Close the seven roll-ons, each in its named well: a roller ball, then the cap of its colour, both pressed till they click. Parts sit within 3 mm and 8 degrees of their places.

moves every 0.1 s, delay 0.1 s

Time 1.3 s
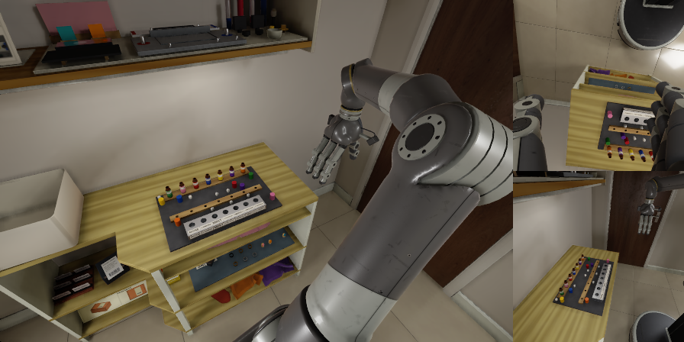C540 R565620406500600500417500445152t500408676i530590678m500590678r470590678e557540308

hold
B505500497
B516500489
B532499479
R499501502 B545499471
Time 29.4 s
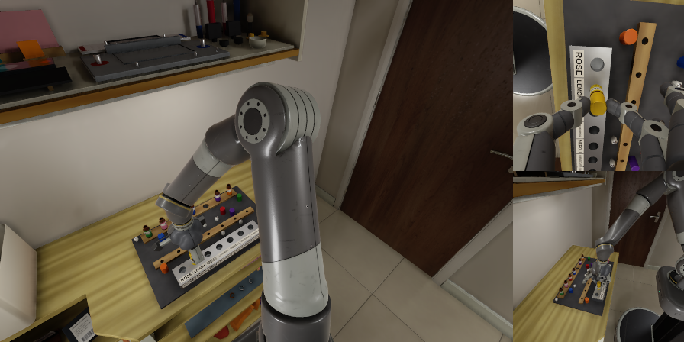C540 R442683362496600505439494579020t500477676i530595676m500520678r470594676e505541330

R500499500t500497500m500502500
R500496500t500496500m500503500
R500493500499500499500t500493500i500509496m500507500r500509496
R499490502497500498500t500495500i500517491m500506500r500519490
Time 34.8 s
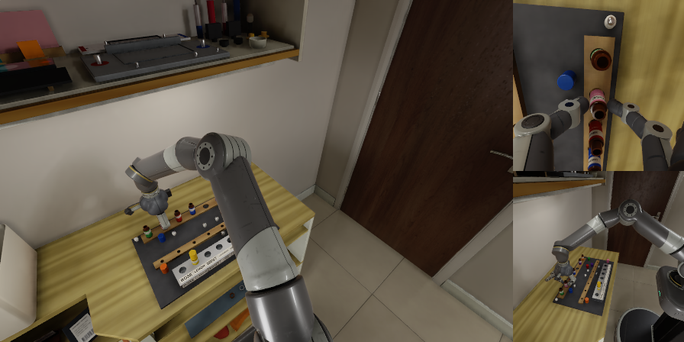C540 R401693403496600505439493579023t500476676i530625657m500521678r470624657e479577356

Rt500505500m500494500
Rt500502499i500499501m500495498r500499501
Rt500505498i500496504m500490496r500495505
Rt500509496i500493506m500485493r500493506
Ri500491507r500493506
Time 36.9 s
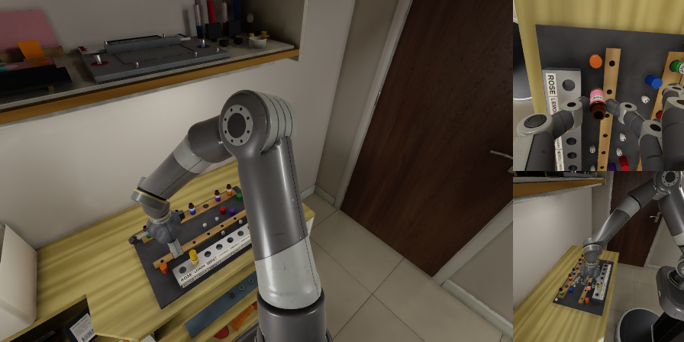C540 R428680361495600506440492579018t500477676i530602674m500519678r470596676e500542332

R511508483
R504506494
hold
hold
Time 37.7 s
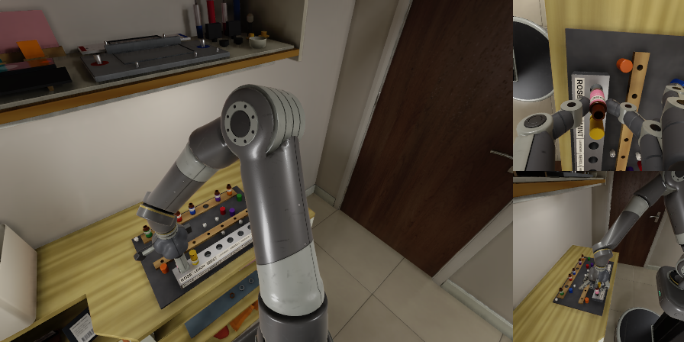C540 R432683354496600504439495579018t500477676i530601674m500519678r470595676e499543332

R500508500
R500510500
R500513500
R500513500
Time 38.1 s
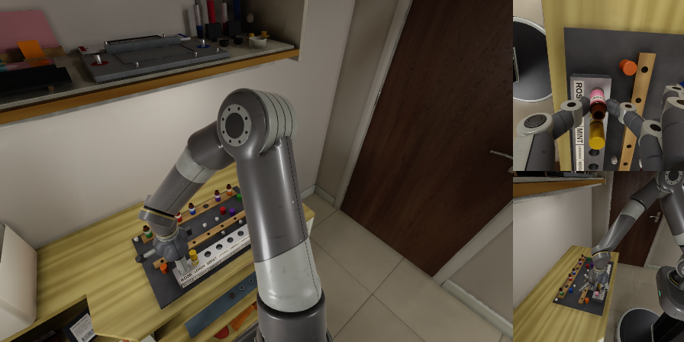C540 R432688354497600503439496579018t500477676i530601674m500519678r470595676e497545335

R500510500
hold
hold
R501500500
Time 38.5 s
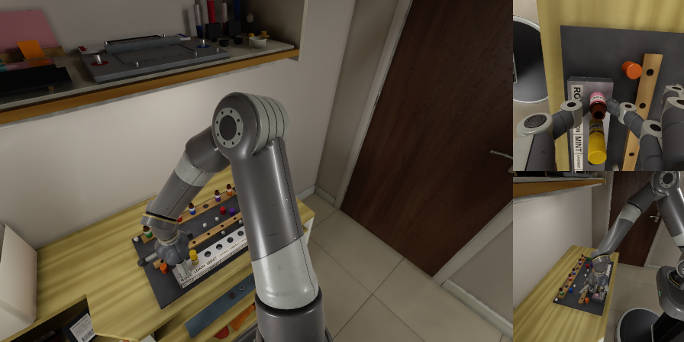C540 R432691354497600503439496579018t500477676i530601674m500519678r470595676e496546336

hold
Rt500508497i500505497m500489496r500499500
R500500500t500503499i500502499m500496499
R500501500t500499500i500501500m500501500r500501500
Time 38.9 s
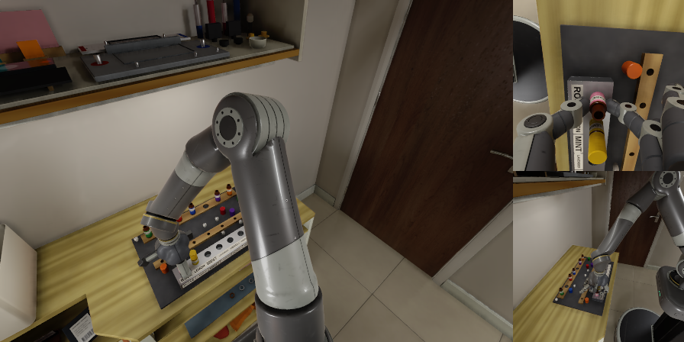C540 R432692354497600503439496579018t500477676i530602674m500519678r470595676e496546336

R500500500t500498500i500499500m500502500r500501500
R500498500t500496500m500503500
R500493500t500495500i500497502m500504500
R500486500t500495500i500510494m500506500r500514492e510495496
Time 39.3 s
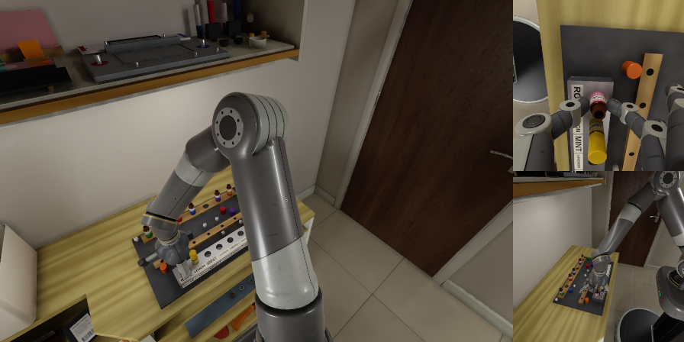C540 R432691354497600503439496579024t500474676i530601674m500522678r470596676e496546335

R500475500t500497500i500515490m500504500r500517490
R499468501i500518487r500516490
R493472504r500516489
R484482510i500506495r500513490
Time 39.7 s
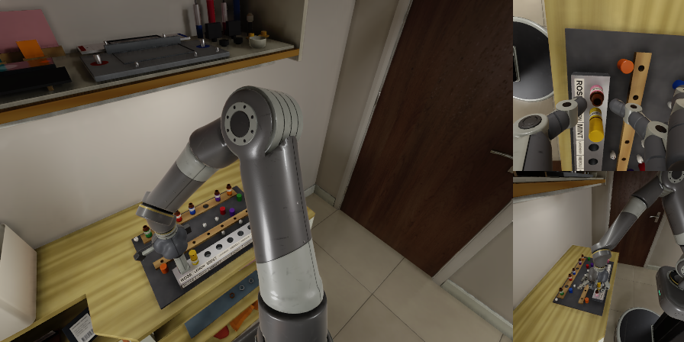C540 R431678355497600504439495579032t500471676i530618663m500526678r470616664e501541331

R469492520i500505495
R457498527500500500500i500505496r500503497
R450500530i500505496r500505496
R448500531i500503497e469529524
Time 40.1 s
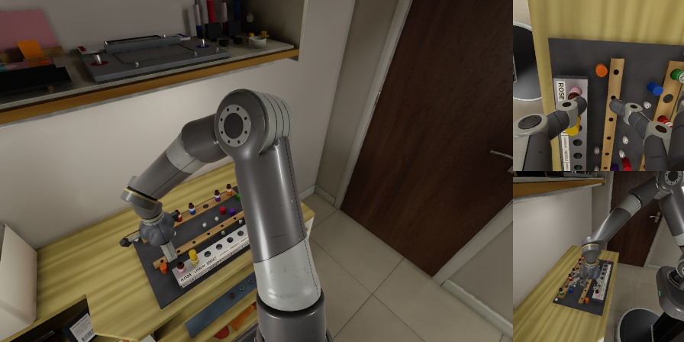C540 R417676364497600503439496579033t500471676i530620662m500526678r470621660e492549338

R448500532501500501500i500504496r500503497e468531521
R448502532e465533517
R448508532502500501500e462538515
R449517531
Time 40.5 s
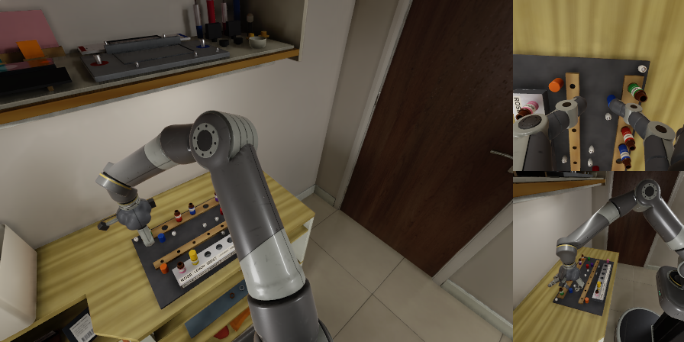C540 R394677378497600503439496579033t500471676i530624657m500526678r470625657e476565347

R457528526
R467534520
R482529512
R493519505
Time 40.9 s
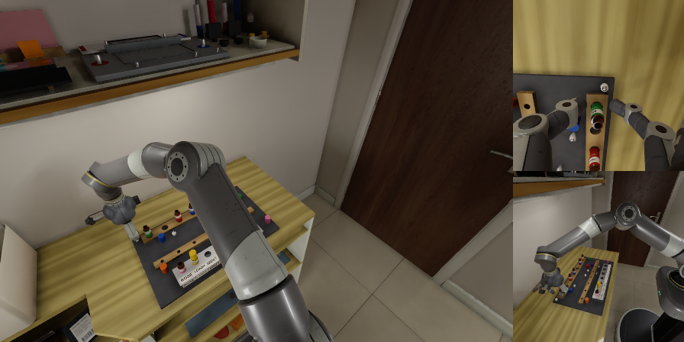C540 R377689388497600503439496579033t500471676i530625657m500527678r470625657e463582350

R499508502
hold
hold
hold
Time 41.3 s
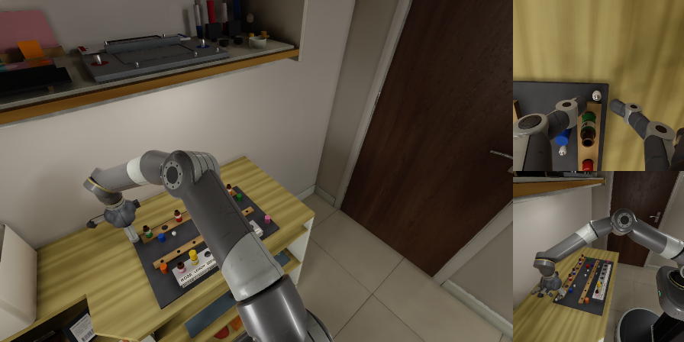C540 R376693389496600504439494579033t500471676i530625657m500527678r470625657e462583350

R500504500t500501500m500497499
R500510500t500504499i500497502m500493498r500497503
R500514500t500501500i500500501m500498500r500500501
R500513500t500504499i500498502m500494499r500497502
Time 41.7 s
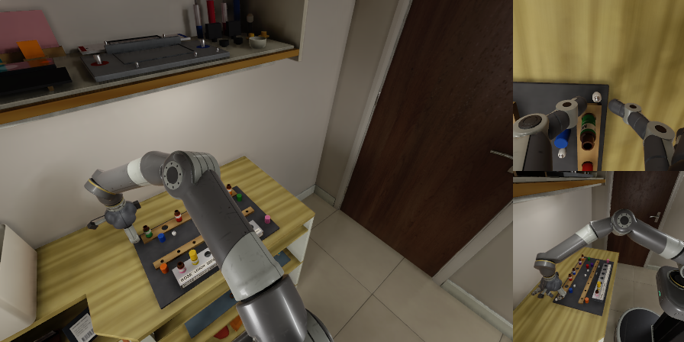C540 R377696389496600504439494579027t500472676i530623658m500522677r470624658e461585351

R500510499t500502500i500502499m500501501r500501499
R501507500t500503499i500500501m500497499r500501499
R501503500t500501501i500501499m500502501
Rr500504496
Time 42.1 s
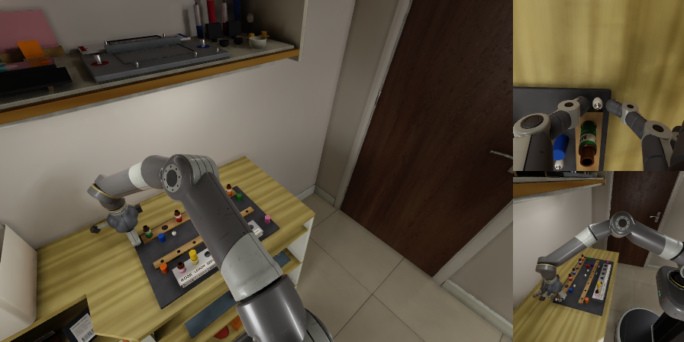C540 R377700389496600504439494579023t500475675i530624658m500521677r470621660e461587351

hold
hold
R500500500t500505500m500496500r500503497
Rt500506500m500495500
Rt500506500m500495500
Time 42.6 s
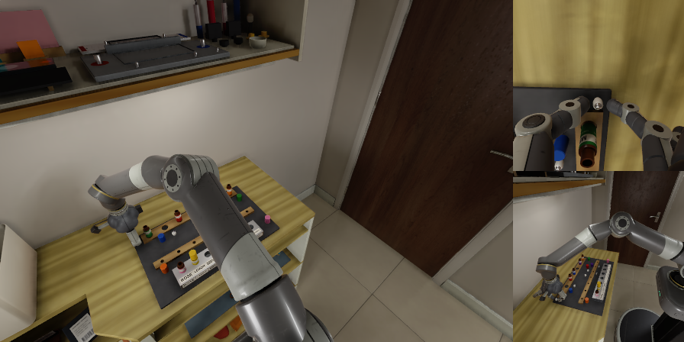C540 R377700389496600505439494579021t500477676i530624657m500521678r470621660e461587351

Rt500506500m500495500
Rt500506500m500495500
Rt500501499m500498499
Rt500503498i500498502m500494497r500503497
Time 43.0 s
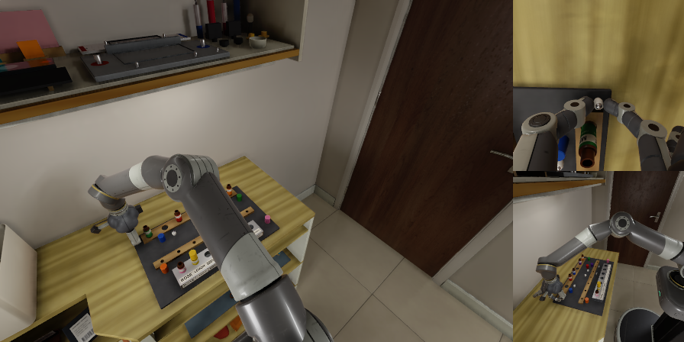C540 R377699389496600505439494579012t500482677i530624657m500517679r470620661e461587351

Rt500505497i500493506m500490495r500498502
R500499500i500493506m500491497r500494505
R500493500t500506498i500492506r500493506
R501485499i500492506r500492505
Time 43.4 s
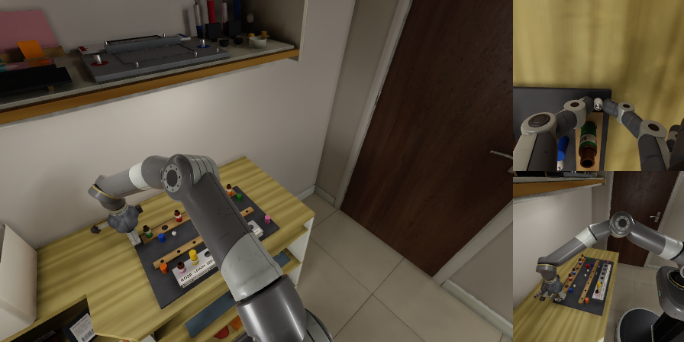C540 R377699389496600504439494579011t500482676i530618662m500516678r470616664e461586351

R508473495i500492506r500494504
R517464490i500492505r500493504e521468496
R530459482i500492505r500492505e532457494
R543461475i500492505r500493504e540450489
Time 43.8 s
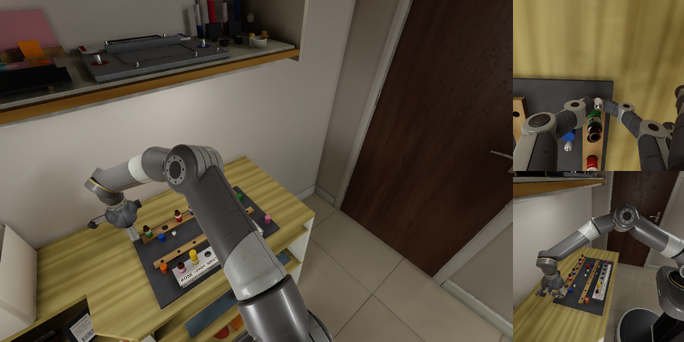C540 R382686386496600505439493579011t500482676i530608670m500516678r470607670e470572349

R550471470i500492505r500494503e542451485
R553484468e540458483
R553494467r500496502e537465482
R553498467i500499500r500496502e534469480
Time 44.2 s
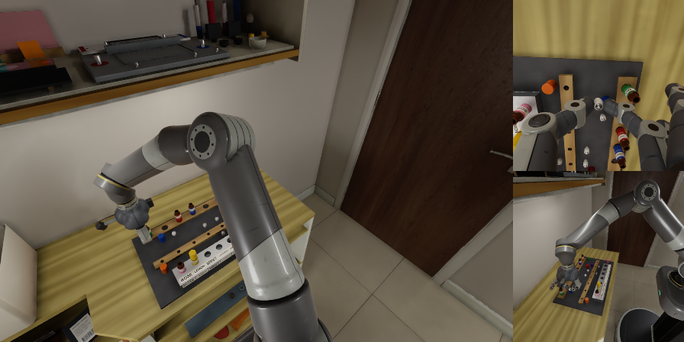C540 R403676372495600506439493579010t500482676i530600675m500516678r470600674e488553341

R552500467e532472478
R551501469i500499500r500497501
R543504474i500497501
R533506480
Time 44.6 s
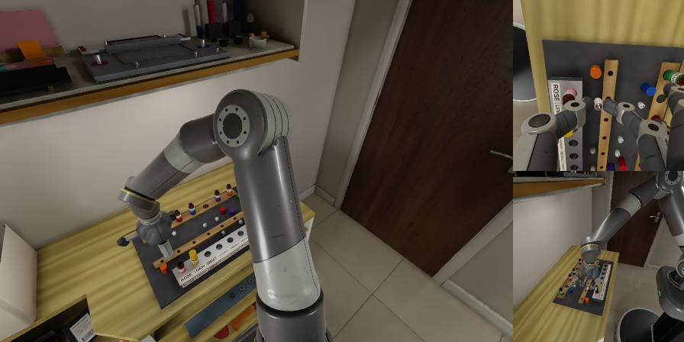C540 R425676359496600506439493579010t500482676i530598675m500516678r470595676e500541330

R519506489i500497501r500499500
R507505496
R501503499
hold
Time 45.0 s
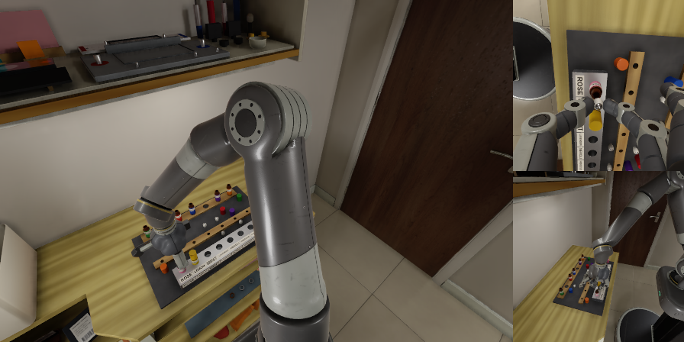C540 R432678354496600505439494579010t500482676i530595676m500516678r470594676e502540328

hold
R501504499502500502500
R501507499503500503500
R501507498502500502500
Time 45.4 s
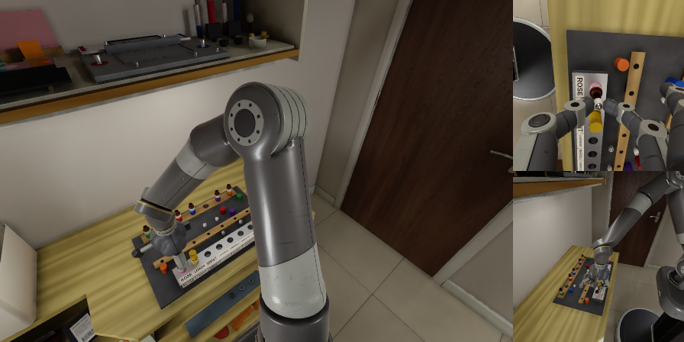C540 R433679354494600506440491579010t500482676i530595676m500516678r470594676e501539327

R500506499501500501500
R500506500
R500505500
R500504500
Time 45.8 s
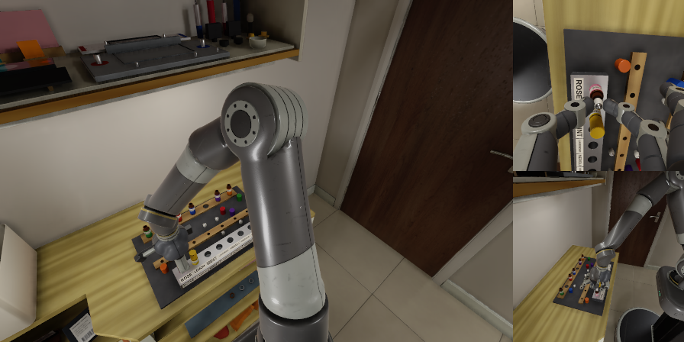C540 R433682354493599508440490579010t500482676i530595676m500516678r470594676e500540328

R500503500
hold
hold
hold
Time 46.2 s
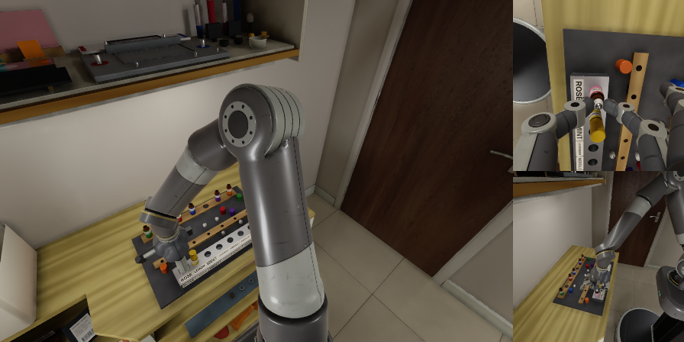C540 R433683354493599508440490579010t500482676i530595676m500516678r470594676e500540329

R500501501t500503499m500496498
Rt500501500m500499500
R500500500t500498500m500501500
R500498500t500497500m500503500
R500495500499500499500t500496500m500504500
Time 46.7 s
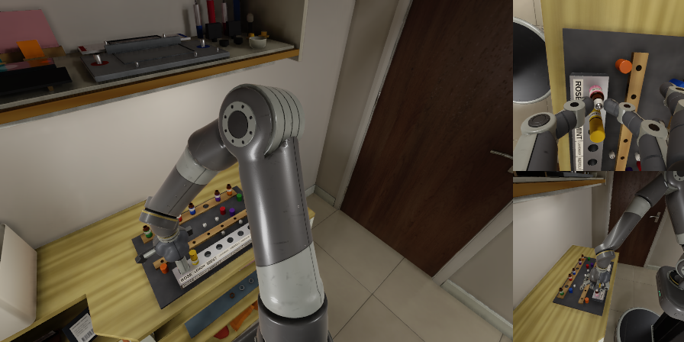C540 R433683354493599508440490579015t500480676i530595676m500518678r470594676e500540329

R500492501498500498500t500494500i500509496m500506500r500509496
R499490502495500496500i500517491r500519490
R496489504492500494500i500517490r500520489
R492492510491500493500i500516489m500501500r500517488e497517523
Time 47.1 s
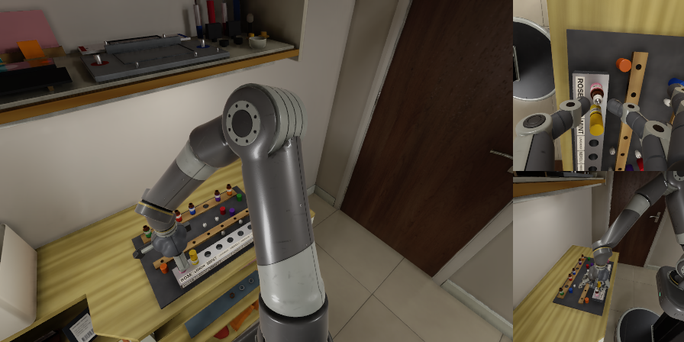C540 R432679355499600501439499580025t500475676i530609669m500523678r470611668e501542331

R489496515491500493500i500514489r500512491
R490501513493500494500i500511492r500508493
R493504508495500495500r500505496
R497506503i500503498r500502498
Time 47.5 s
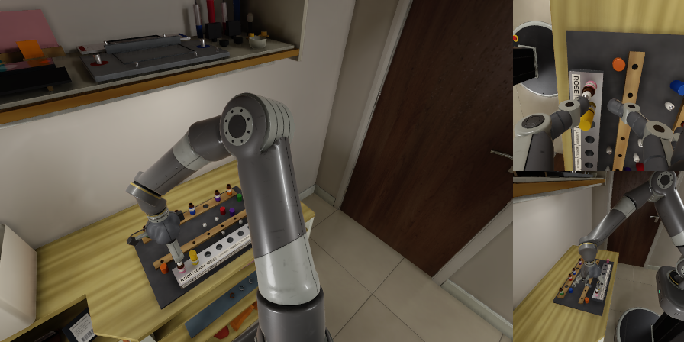C540 R428679359508599490440513579026t500475676i530624658m500524678r470622660e497550341

R499509501499500499500r500504496
R500511500r500503497
R500514501
R500517501r500504496
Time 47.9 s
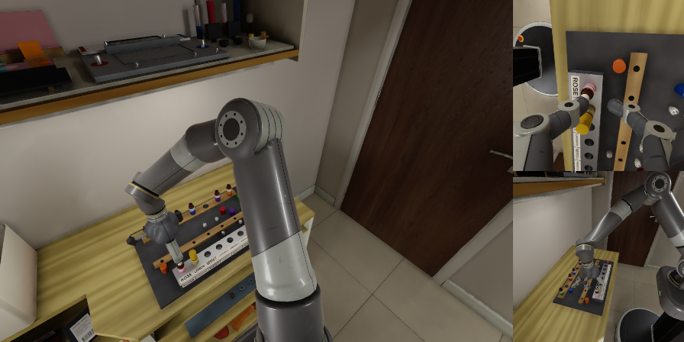C540 R427681360509599488440515579027t500474675i530624658m500524678r470622659e495552343

R500518501
R500518501i500501499
hold
R500517502t500501503
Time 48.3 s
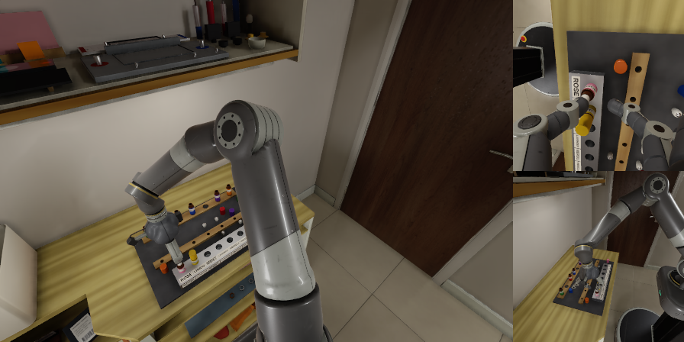C540 R427681360510598486440517578027t500474674i530623658m500524678r470622659e494553344

hold
R500516502t500496504i500502498m500504500
R500510501
R501503501t500495504
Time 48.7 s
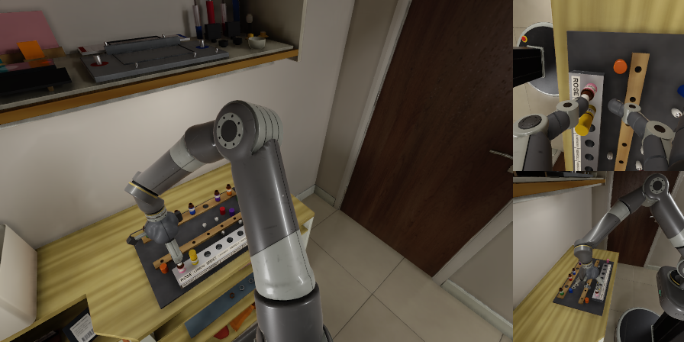C540 R427681360510598486440517578030t500473675i530623659m500526678r470622659e494553344

R501489500
R502475501t500495503e512484486
R508472504502500502500t500499500e516483486
R517481510502500502500t500501498e518486489
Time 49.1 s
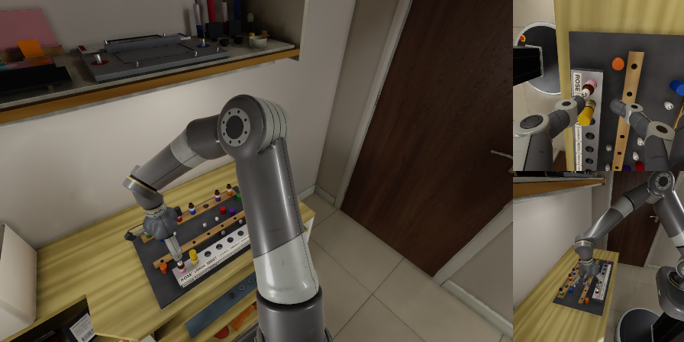C540 R429673361509599489440514579036t500468678i530623659m500527678r470622659e499548339

R530491520502500502500e523489491
R542497527502500502500t500501498e527490492
R549500531503500502500e530492493
R551501532503500502500
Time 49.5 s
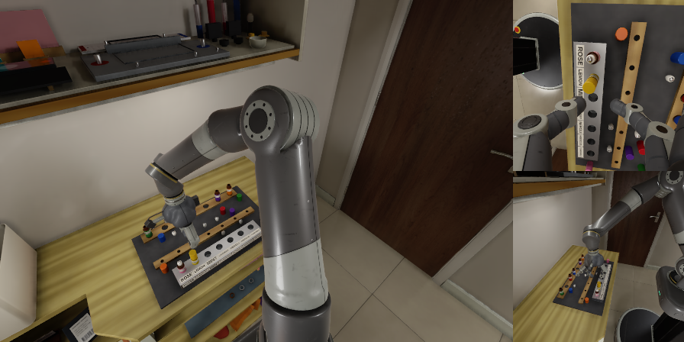C540 R446670371505600493439509579034t500470676i530623659m500527678r470622659e510543335

R552505533503500502500
R552508533503500502500
R552513533503500502500
R551517532503500502500e527508507
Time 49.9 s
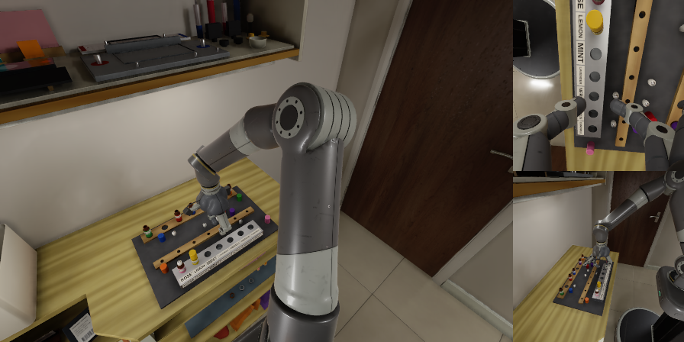C540 R469674386501600497439503579034t500470676i530623659m500527678r470622659e522543334

R551519533503500502500e528511509
R551519533504501502500e527512509
R551519533504501501500e527513508
R551519531503500502500
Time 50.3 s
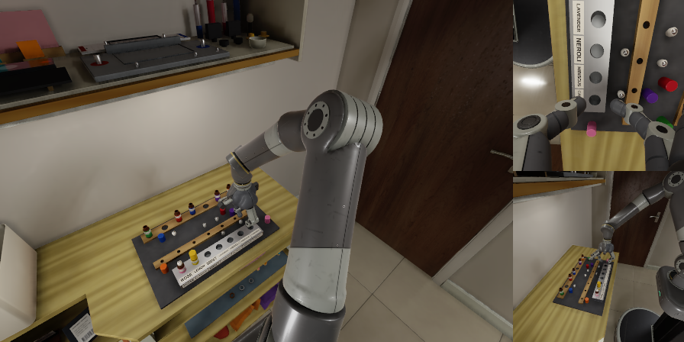C540 R491682400498600501439498580034t500470676i530623659m500527678r470622659e535549338

R547518530503500502500
R541516526503500501500
R526512517503500501500
R514508508
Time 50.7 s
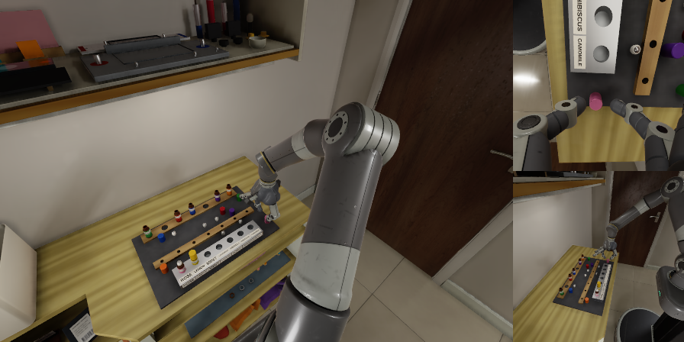C540 R509689411495600505439494579034t500470676i530623659m500527678r470622659e544555341

R505503503
hold
R499500500
hold
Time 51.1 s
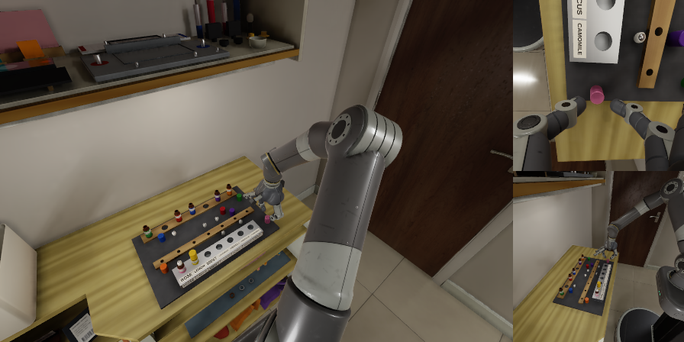C540 R510690412495600505439493579034t500470676i530623659m500527678r470622659e545556341

hold
R500505500
R500511500
R500514500
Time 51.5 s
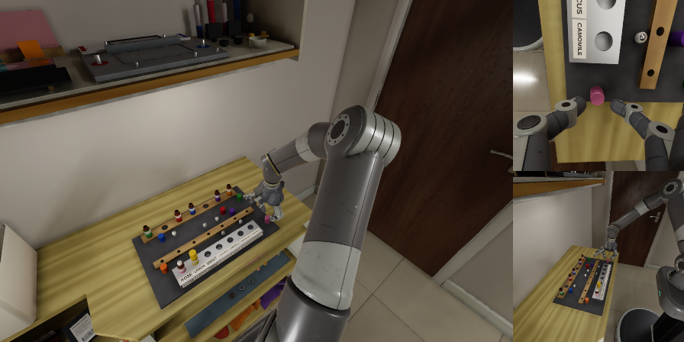C540 R510693412496600505439493579034t500470676i530623659m500527678r470622659e545557343

R500515500
R500512500
R500508500
hold
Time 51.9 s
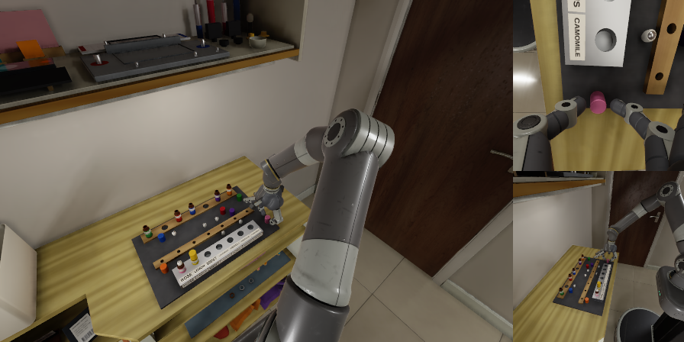C540 R510698412496600505440493579034t500470676i530623659m500527678r470622659e545560345

hold
R500500500
hold
Rt500504500i500502498m500495500r500502498
Rt500505500
Rm500494500
